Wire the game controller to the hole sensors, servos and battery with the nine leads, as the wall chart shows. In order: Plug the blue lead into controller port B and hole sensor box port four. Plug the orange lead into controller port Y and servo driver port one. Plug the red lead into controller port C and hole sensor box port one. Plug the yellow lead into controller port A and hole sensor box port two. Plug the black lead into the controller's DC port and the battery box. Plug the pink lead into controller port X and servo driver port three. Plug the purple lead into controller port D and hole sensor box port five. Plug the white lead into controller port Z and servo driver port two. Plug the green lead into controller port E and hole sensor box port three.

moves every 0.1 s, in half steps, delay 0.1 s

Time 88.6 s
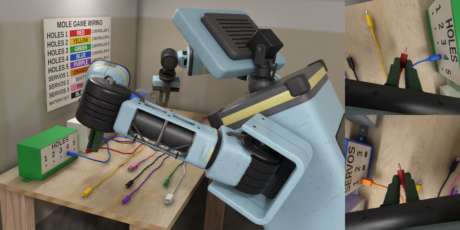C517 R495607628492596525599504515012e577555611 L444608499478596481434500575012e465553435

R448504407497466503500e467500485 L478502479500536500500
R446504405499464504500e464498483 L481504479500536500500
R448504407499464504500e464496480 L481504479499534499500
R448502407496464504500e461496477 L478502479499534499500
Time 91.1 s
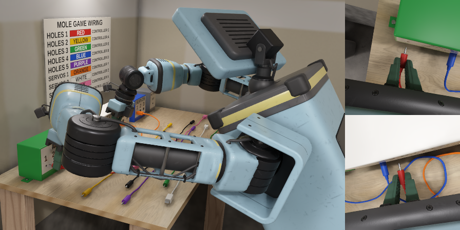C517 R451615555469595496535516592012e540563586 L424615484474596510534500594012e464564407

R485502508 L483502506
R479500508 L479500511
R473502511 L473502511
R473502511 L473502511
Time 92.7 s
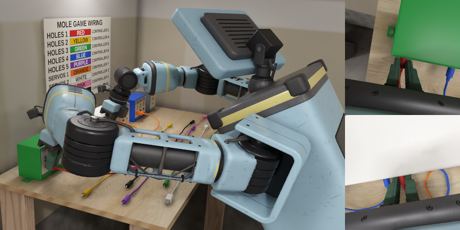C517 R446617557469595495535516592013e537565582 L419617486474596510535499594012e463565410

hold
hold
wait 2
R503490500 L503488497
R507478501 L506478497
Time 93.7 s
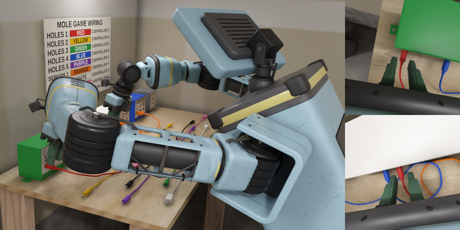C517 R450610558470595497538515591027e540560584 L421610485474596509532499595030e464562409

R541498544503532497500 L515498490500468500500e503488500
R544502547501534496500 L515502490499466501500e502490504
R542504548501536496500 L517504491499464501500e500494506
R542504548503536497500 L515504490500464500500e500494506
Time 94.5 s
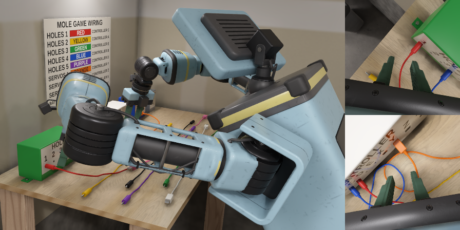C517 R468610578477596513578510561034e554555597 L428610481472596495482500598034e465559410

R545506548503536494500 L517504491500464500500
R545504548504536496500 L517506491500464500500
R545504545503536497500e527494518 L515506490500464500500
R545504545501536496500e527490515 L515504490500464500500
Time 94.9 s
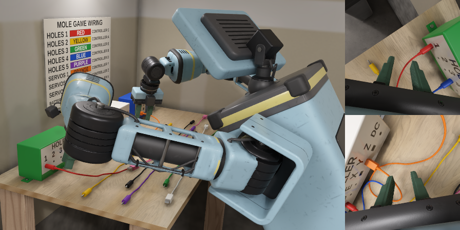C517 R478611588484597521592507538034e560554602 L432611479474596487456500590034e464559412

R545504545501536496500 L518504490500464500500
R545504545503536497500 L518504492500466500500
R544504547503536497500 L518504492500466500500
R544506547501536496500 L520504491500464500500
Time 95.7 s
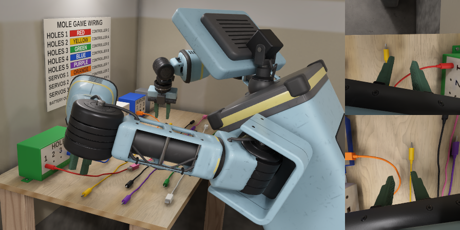C517 R497613608504596527599501483034e571554608 L441613474484596475415500553034e464558413

R525508523501524499500 L531512485499476499500
R516506515501516499500 L520508491499484499500
R507504507 L508502497501492499500
L501500499
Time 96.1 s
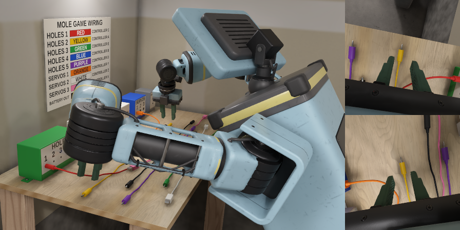C517 R503616614510596527594500465034e574554610 L448615471489595472407500537034e464559411

L500500500500500500500
hold
R499500501500500500489 L500502500500500500489
R500508503 L501508499
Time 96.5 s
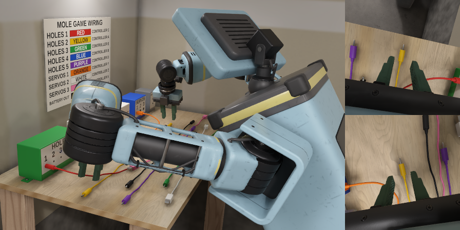C517 R503616614510596527593500464034e574554610 L448615471490596473407500536034e464559411

R501516501 L501518499
R504526504 L500526497
R504530507500498500500 L500532497499498501500
R502530507 L500532494
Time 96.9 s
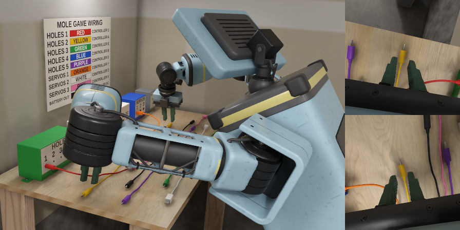C517 R504619615510596527593500464023e574556610 L449619471490596473407500536023e464561410

R502526507 L500526494
R503518506 L498518496
R501510501 L497510497
R500506500 L499504499
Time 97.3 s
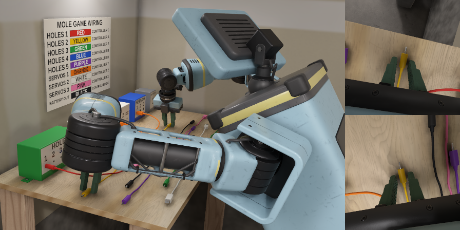C517 R504625616510596528594500465023e574559611 L448625470489595472406500535023e464564410

R500502500
hold
R500500500500500500477 L500502500500500500477
hold
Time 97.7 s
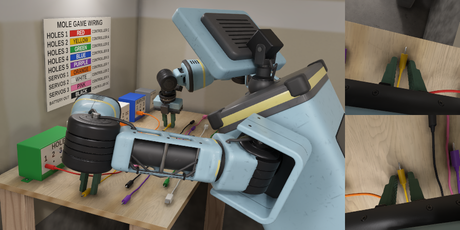C517 R504625616510596527594500465023e574559611 L448625469489595472406500535023e464564410

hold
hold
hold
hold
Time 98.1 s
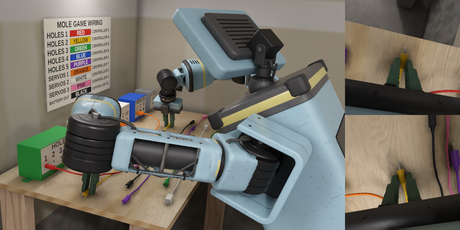C517 R504625616510596527594500465012e574559611 L448625469490595472406500535011e464564410

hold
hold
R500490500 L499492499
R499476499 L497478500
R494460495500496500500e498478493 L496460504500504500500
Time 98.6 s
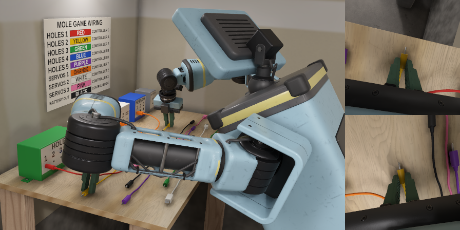C517 R504624616510596527594500465012e575559611 L448624469489595472406500535011e464564410

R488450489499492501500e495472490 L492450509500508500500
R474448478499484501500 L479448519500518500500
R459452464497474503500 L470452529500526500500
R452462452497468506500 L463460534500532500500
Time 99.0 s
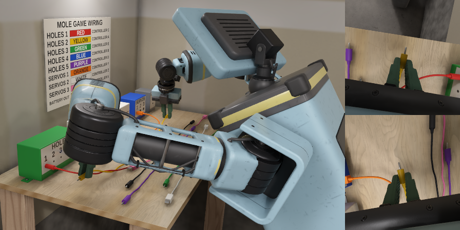C517 R500613612507596527597501474013e574554609 L445613473487596474410500544011e464560411

R449468446497466506500 L466468534500536500500e501482525
R449480441497464506500 L474480528499536501500e502486516
R450490434496464507500 L481490520500536503500e500494508
R453500431496464507500 L486498517501536501500
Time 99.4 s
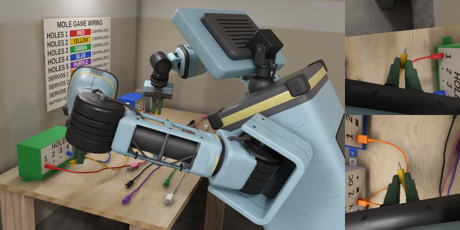C517 R489608600495597526600505500012e567551605 L438608479480595478425500566011e464556417

R451502429496464507500 L490502513500538500500
R453506428497464506500e467500477 L492504512500538500500
R453502428497464506500e467496474 L492504514500536500500
R454502429497464506500 L492504514500536500500
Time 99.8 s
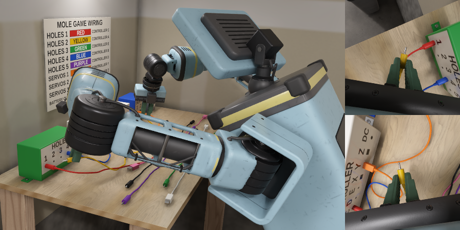C517 R478608584485597521596509528012e561551601 L436608482475595485447500585011e464557416

R454504429496464507500 L493504513500536500500
R454504429496466507500 L493506513500536500500
R454504429497466506500 L492504514500536500500
R453502428497464506500e465504467 L492502514501536499500
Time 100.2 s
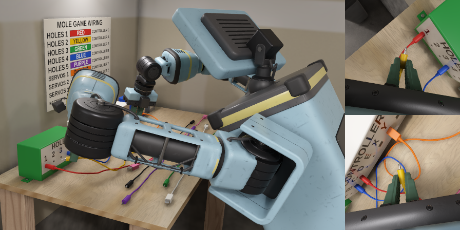C517 R468609568476596512584515552012e553553596 L434609485471595492472500596011e464558415

R453504428497464506500 L493502513501536499500
R454502426496464507500 L493504513500536500500
R455504428496464507500 L493506513500536500500e501500493
R455504431497464506500 L492506514500536500500
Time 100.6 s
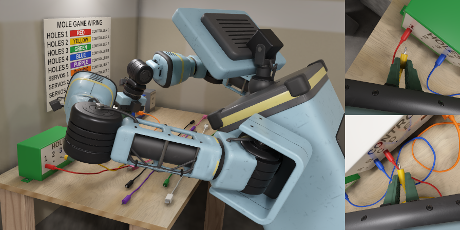C517 R458609552469595503566519573012e545556588 L433610488471596501500499600011e464560413

R457506432497464506500 L492506514500536500500
R462514447496466507500 L490514513500534500500
R467518468496470507500 L486520512501532501500
R476518488499478504500e491516489 L488518510501524501500
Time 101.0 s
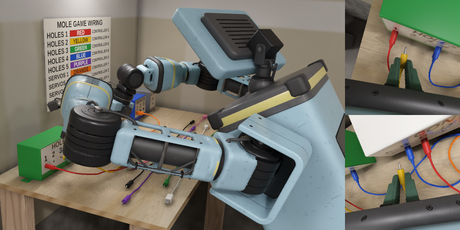C517 R449612539466594492544524587012e537561580 L430612491472596509527499596011e464561412

R486516498499484501500 L489516506500516500500
R496508502499492501500
hold
hold
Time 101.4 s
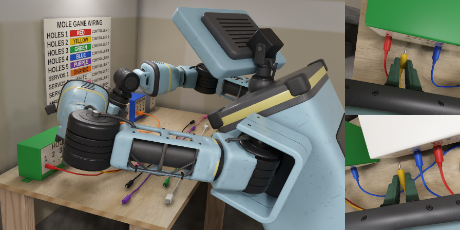C517 R447614538465593487534525590012e536564579 L428615492473596512536499593011e463563412

hold
R496506502 L496506502
R490512505501498499500 L490510502497500500500
R489514506 L486512503497498500500
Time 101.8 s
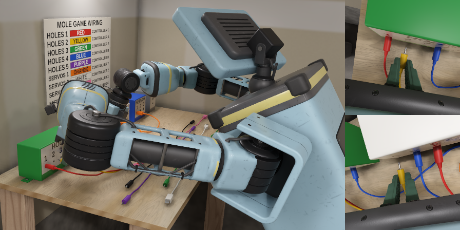C517 R446615538465593487534525591012e536564579 L428616492473596511536499593011e463563412

R487510507 L485510505
R486506506 L485506505
R485502505 L483500506
R480500506 L480498509
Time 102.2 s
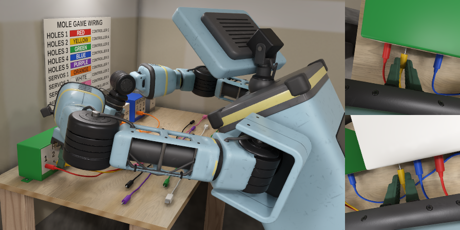C517 R443617540466593487534525591012e534566577 L425617493473596510535500594011e463564415

R475500509 L473502511
R475500509 L473502511
R475502509 L475502509
L479502508500500503500
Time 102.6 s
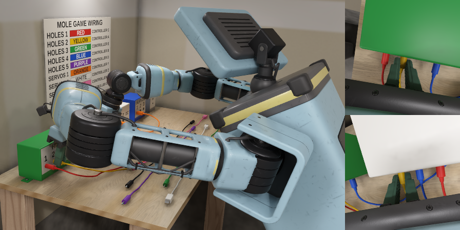C517 R441617540468594487534524591012e532567573 L422617494474596509535500594011e462565418

R483502506500500503500
hold
hold
R493502502 L494502503
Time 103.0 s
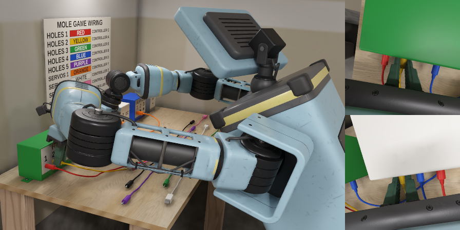C517 R440617541468594487534524591012e531568571 L422617494474596509535501594011e462565418

R501500499 L503502500
R504500498 L504502498
L504502498
hold
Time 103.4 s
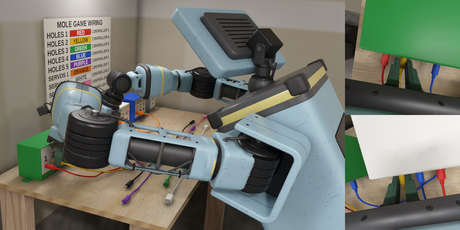C517 R440617541466593487534525591012e532567574 L422617494472596510535501594011e462564417

hold
R501500499500500500511 L504502498500500497511
hold
R503500500 L501500499500500500500
hold
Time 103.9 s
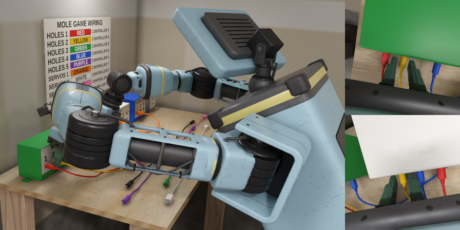C517 R441617540466593487533525591023e532567574 L422617494473596510535500594022e462565416

R503492503 L503492500
R506478503 L506478500
R511464505e509474508 L511462497e501492499
R517452505 L518450492e507474490
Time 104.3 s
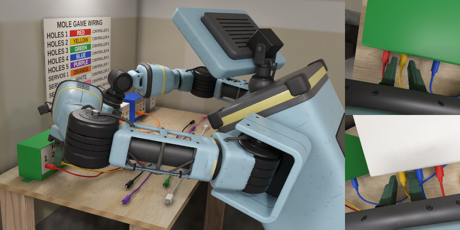C517 R441615541466593487534525591023e533566575 L423615494473596510535500594022e463564416

R517456505 L525456488
R514472502 L532474486
R507492501499500499500 L527492489
R501498499 L513498495
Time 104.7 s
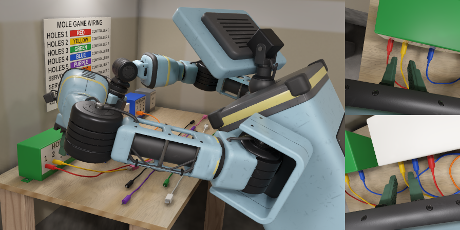C517 R445606542466593487534525591023e536561577 L429607491473596510535500594022e464559413

hold
hold
B500499499
B501495493
L500500500 B502487483
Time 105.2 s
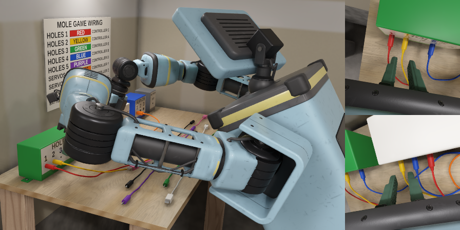C517 R445606542466593487534525591023e536561578 L430606491473596510535500594022e464559412

B503479472
B504474465
B504473464
B503477469
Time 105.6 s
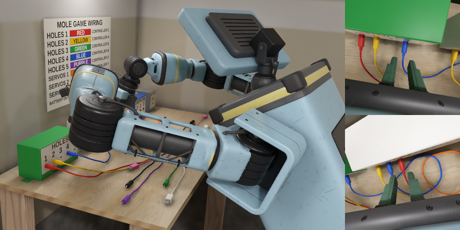C517 R454606561466593490541525588023e547561589 L435606511474596512542500591022e463559430

B502484478
B501493489
hold
hold
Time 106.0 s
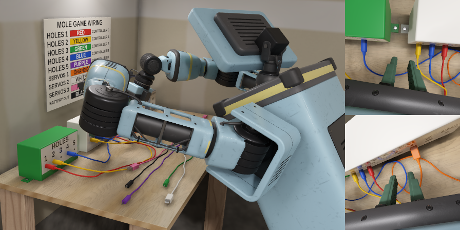C517 R464606578465593492547525585023e558561599 L441606530475596513549501587022e463559446

hold
hold
hold
hold
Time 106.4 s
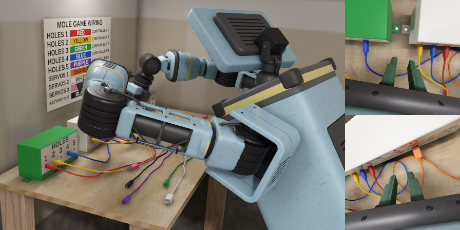C517 R463606576465593492547525585023e558561599 L441606528475596514548500588022e463559445

hold
R507500505500504500512 L503500495500494500512
R515502513501510498500 L507502490500488500500
R527504524502520497500 L513502482499480502500
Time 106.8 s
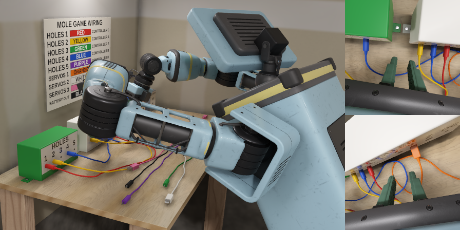C517 R464606577465593493549525584034e558560600 L441606528474596513546500589022e463559445

R536504532505526496500 L517504475500472503500
R543504537505530496500 L521504473500466503500
R546506539503532495500 L522504472499464502500
R547506540503532495500e528480522 L522504472499464502500
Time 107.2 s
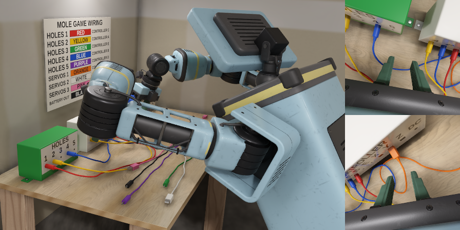C517 R472607584467594503565521573035e564558605 L445607523470595507525501597034e463559443

R546504539505532493500 L523506470499464502500
R547504538505532493500 L523506470499466502500
R547506538503532495500 L522506469499466502500
R549506539505532496500 L523506470499464502500e502492497
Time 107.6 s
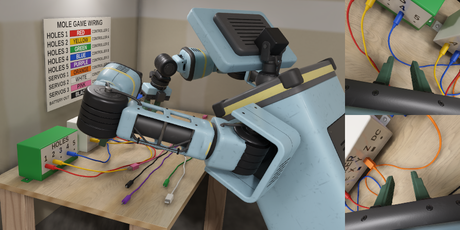C517 R483608593473595513582516555035e571555610 L451608516468595498498502600034e464558442

R549504539506532495500 L523506470499464502500e502492497
R547504538505532493500 L523504470499464502500e502492497
R547508538503532495500 L523506470499464502500
R547506538503532495500e526486511 L525504471500464503500
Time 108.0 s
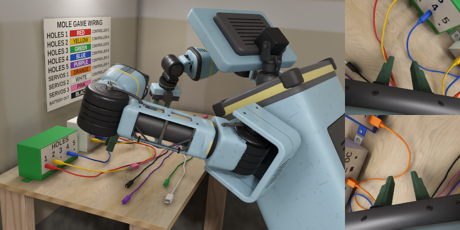C517 R493610602481596522593511534035e577552614 L456610509469594488471503596034e464557441

R549504539505532493500 L525504471499464502500
R548504536506532495500 L525504471499466502500
R548506536505532496500 L525506471499466502500
R548506536503532495500 L525506468499464502500
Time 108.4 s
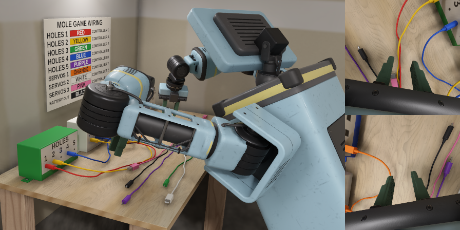C517 R504611610490595530599507510035e583550616 L462611503471594479446502584034e464557440

R550504537505532493500 L525506468499464502500
R548504536505532493500 L526506469499464502500
R546506535503532495500e521494508 L527506472499464502500
R546510535503532495500 L528508471499464502500
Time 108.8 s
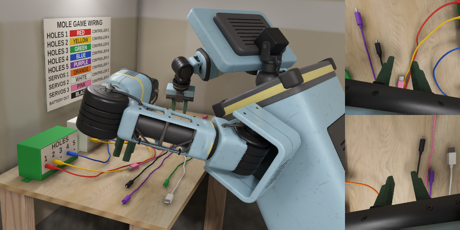C517 R515612618502594533599503486035e588550619 L467612497477593471425502566034e464557438

R543510533506532495500 L528512466500464503500e503498485
R539514527506532495500 L530514465500466503500
R536514525503528495500 L529514469499470502500
R528510519502520497500 L523512477498476499500
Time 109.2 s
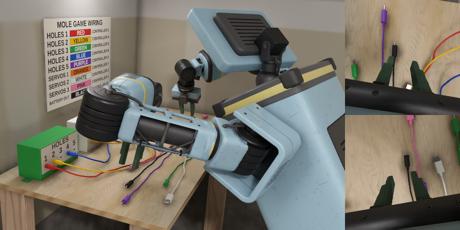C517 R524614625514593535593501462035e591550621 L474614489483592466410500544034e465557435

R518506513501514498500 L515506486500484500500
R508504506501508498500 L506502492
L501502498500498500500
hold
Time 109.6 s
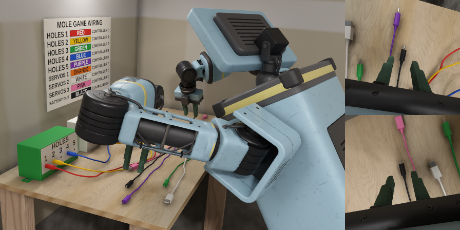C517 R527616628518592535589500454035e593551622 L477616487486592464406500535034e465559433

hold
R500508503500498500489 L498508499500500500489
R504516505 L496516495
R506526509 L496524492
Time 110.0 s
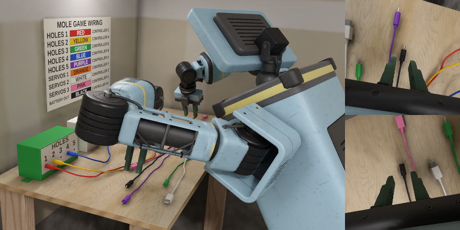C517 R527617628518592535589500454026e593552622 L476617487487592464406500535023e465559433

R508530510 L496530492500498500500
R506530509 L495528489
R503524509e503504502 L497524491
R503516507 L497518493
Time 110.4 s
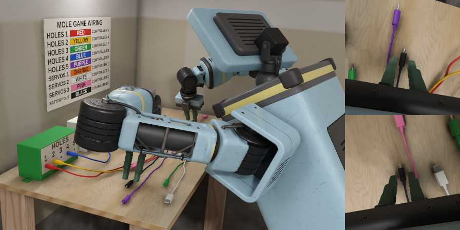C517 R529623630518592535589500455024e594555623 L475623484487592463406500534023e464562431

R502510504 L500512497
R502506501
L500502500
hold
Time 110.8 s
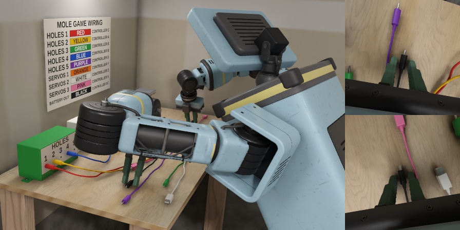C517 R529625631518592535589500455024e594555623 L475625484487592463406500534023e464564431

R500500500500498500477 L500502500500500500477
hold
hold
hold
